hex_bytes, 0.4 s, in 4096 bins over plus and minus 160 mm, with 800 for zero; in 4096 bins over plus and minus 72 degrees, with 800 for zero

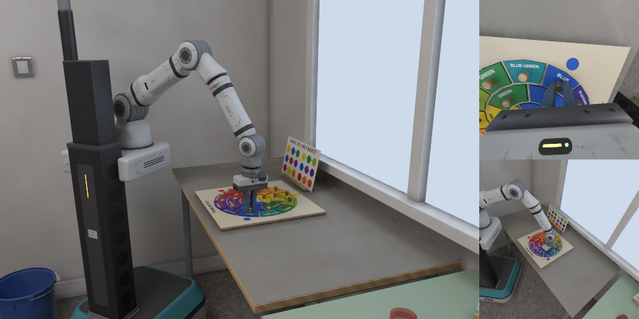R 22 541 1347, -6 100 1, -88 -4 -46, 13. Base. Camera 575, -1 26 97, 100 2 0

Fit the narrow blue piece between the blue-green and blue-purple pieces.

8017FE80C800800800BA5800800800
